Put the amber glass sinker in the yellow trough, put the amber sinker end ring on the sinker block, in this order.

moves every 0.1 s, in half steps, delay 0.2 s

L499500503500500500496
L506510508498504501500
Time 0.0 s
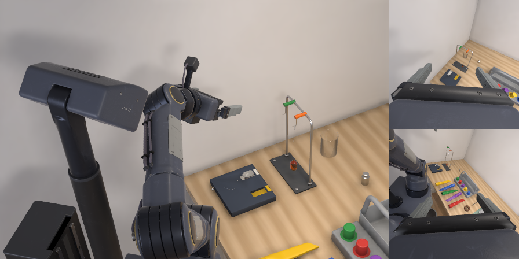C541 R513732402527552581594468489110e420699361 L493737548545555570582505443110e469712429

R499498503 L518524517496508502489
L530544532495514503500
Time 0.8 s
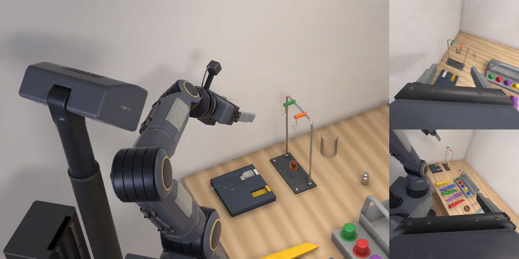C541 R513731402527552581594468489110e420699361 L506756560555563555568505427084e460699451

L551574550492524506493
R500500500 L552574552492524506500
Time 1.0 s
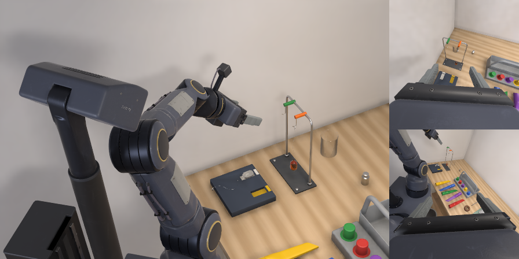C541 R513731402527552581594468489110e420699361 L512764566559565548561504421077e458695465

L551572550494524506496
L544564545494522506500
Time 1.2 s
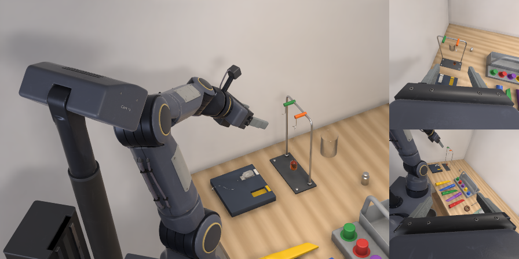C541 R513731402527552581594468489110e420699361 L518772571561568540553502415070e459692480

L534550534496518505500
L521532523496512502500
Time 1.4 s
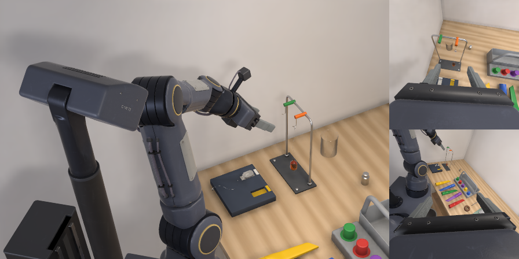C541 R513732402527552581594468489110e420699361 L523780576563571533545501411066e465692494

L511516512
hold
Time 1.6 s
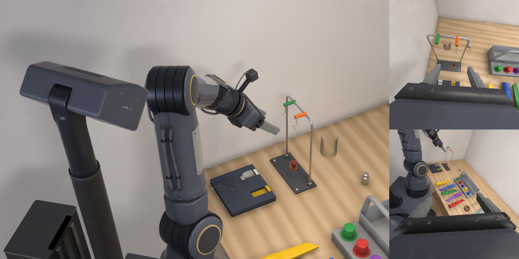C541 R514732402527552581594468489110e420699361 L527785580563572527539500408066e472693503

L500500500
hold
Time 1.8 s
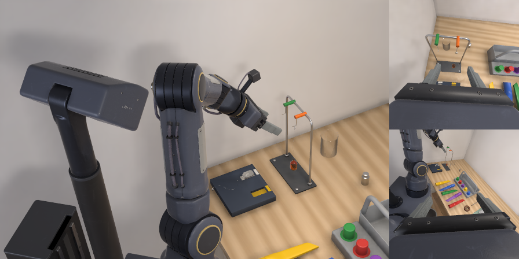C541 R514732402527552581594468489110e420699361 L528786581564572526538500408066e476694506

hold
hold
hold
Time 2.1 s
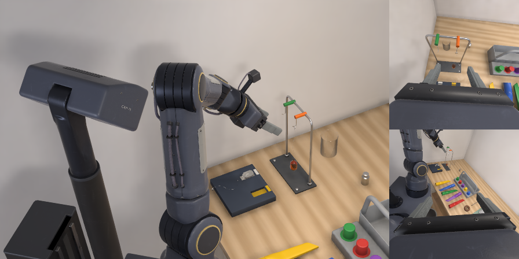C541 R513732402527552581594468489110e420699361 L528786581564572526538500408066e476694507

L497498499
hold
L497498499
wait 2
L516508505500500500497
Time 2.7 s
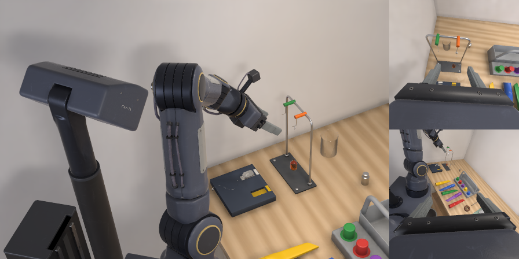C541 R513732402527552581594468489110e420699361 L527786581564572526539500408066e476694506

L534516509
L550524514502500499500
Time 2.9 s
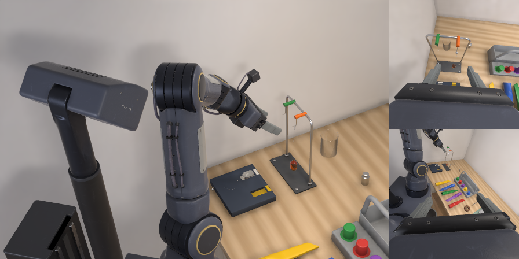C541 R513732402527552581594468489110e420699361 L528786581564572527539500408066e476694506

L556526516
L551526516501500497500
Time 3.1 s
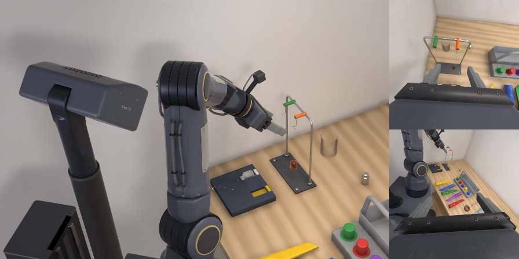C541 R513732402527552581594468489110e420699361 L532789582564572526539500408066e478695509

L545522512501500497497
L532514510
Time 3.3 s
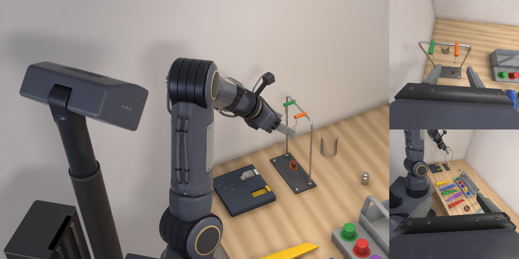C541 R513732402527552581594468489110e420699361 L538792584564572527538500408063e482696512

L519508506502500499497
hold
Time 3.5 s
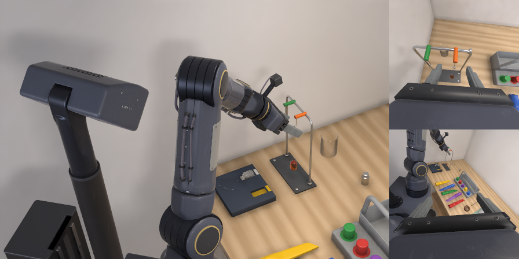C541 R514732402527552581594468489110e420699361 L543794585565571527538500408060e487698515

L502498499500500500497
hold
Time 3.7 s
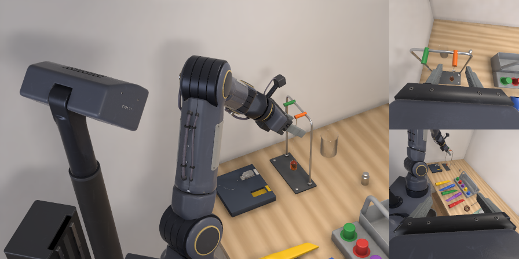C541 R514732402527552581594468489110e420699361 L545795586565571527538500408057e489699516

L499498498500500500497
hold
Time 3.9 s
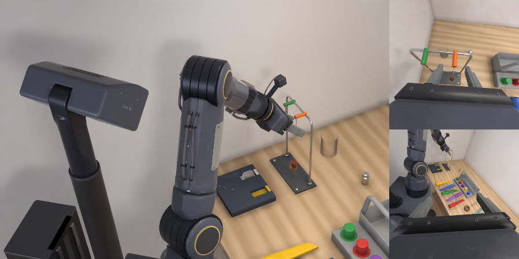C541 R514732402527552581594468489110e420699361 L545795586565571527538500408054e489699517

L497498499499500498497
hold
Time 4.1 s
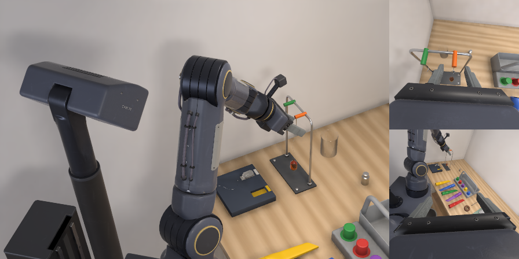C541 R514732402527552581594468489110e420699361 L545795586565571527538500408051e489699516

L498500501500500500497
hold
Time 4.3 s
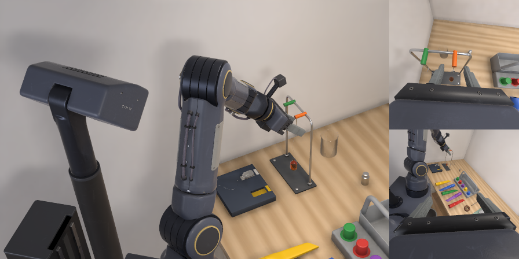C541 R514732402527552581594468489110e420699361 L545795586565571527538500408048e489699517

L499498498500500500497
hold
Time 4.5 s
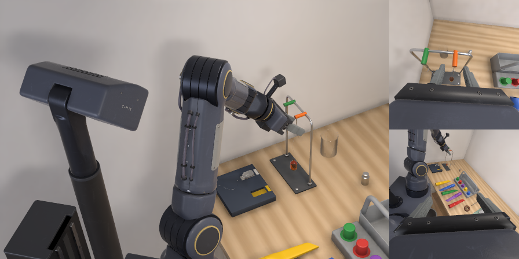C541 R514732402527552581594468489110e420699361 L545795586565571527538500408045e489699517

L499498498502500499497
hold
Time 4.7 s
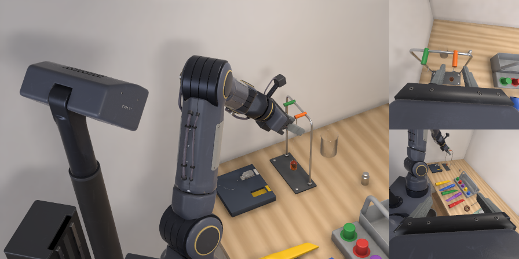C541 R514732402527552581594469489110e420699361 L545795586565571527538500408042e489699517

L499498498500500500497
hold
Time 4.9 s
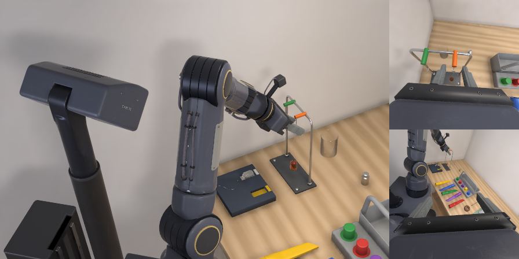C541 R514732402527552581594468489110e420699361 L545795586565571527538500408039e489699517

L498498501500500500497
hold
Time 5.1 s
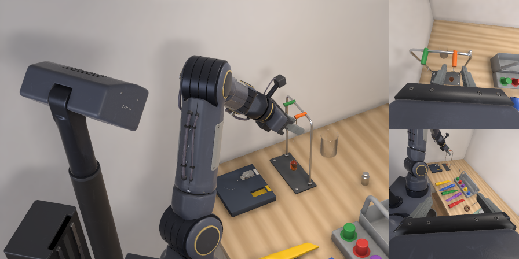C541 R514732402527552581594469489110e420699361 L545795586565571527538500408036e489699517

L499500498500500500497
L499500498
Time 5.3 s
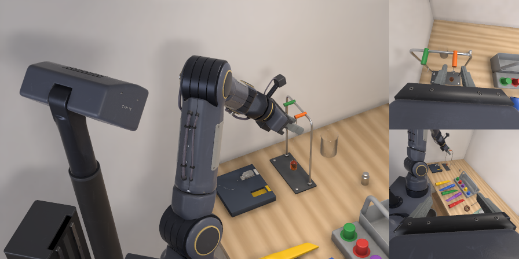C541 R514732402527552581594468489110e420699361 L545795586565571527538500408033e489699517

L499498498500500500497
hold
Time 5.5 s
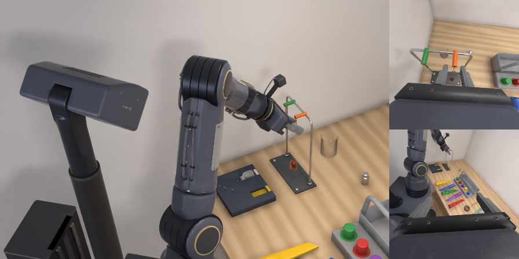C541 R514732402527552581594468489110e420699361 L545795586565571527538500408030e489699517

L499498498500500500497
hold
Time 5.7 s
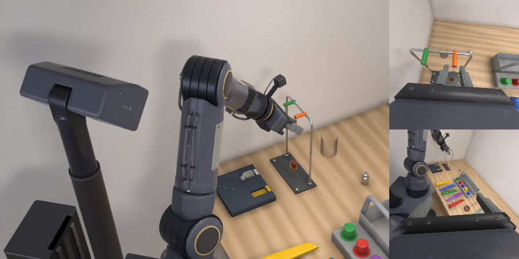C541 R514732402527552581594468489110e420699361 L545795586565571527538500408027e489699517

L499500498500500500497
hold
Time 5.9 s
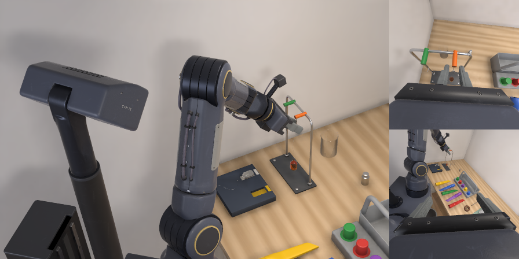C541 R514732402527552581594468489110e420699361 L545795586565571527538500408024e489699517

L498498501500500500497
hold
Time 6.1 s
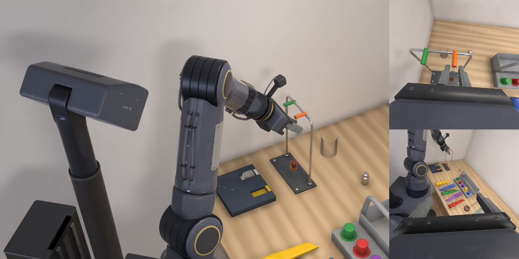C541 R514732402527552581594468489110e420699361 L545795586565571527539500408021e489699517

L497498499500500500497
hold
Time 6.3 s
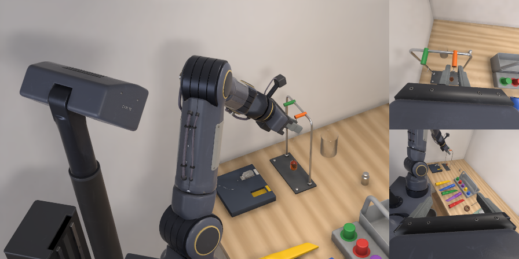C541 R514732402527552581594468489110e420699361 L545795586565571527538500408018e489699517

L499498498500500500497
hold
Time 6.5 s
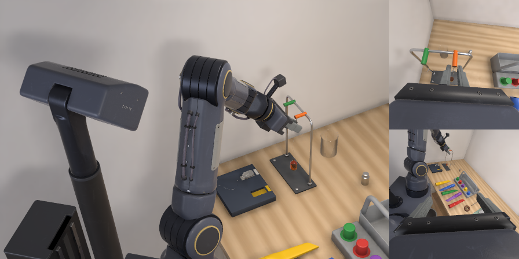C541 R514732402527552581594468489110e420699361 L545795586565571527538500408015e489699517

L500498500502500499497
hold
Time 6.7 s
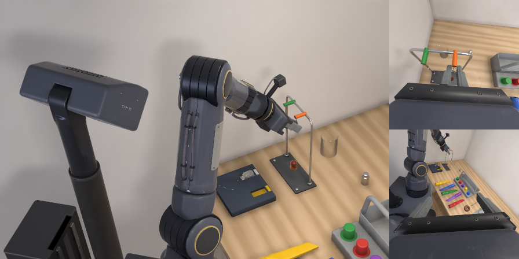C541 R514732402527552581594468489110e420699361 L545795586565571527538500408012e489699517

L499500498500500500497
hold
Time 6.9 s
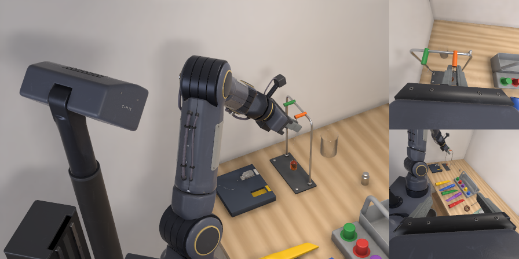C541 R513732402527552581594468489110e420699361 L545795586565571527538500408010e489699516

hold
L499498498
L499496498
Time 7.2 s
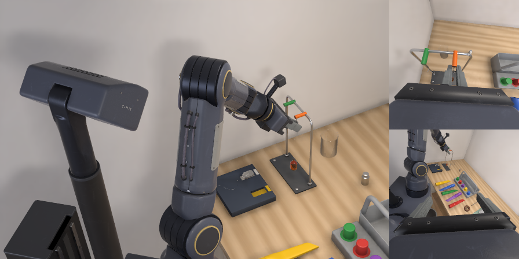C541 R513732402527552581594468489110e420699361 L545795586565571527539500408009e489699516

L500494500
L497494499
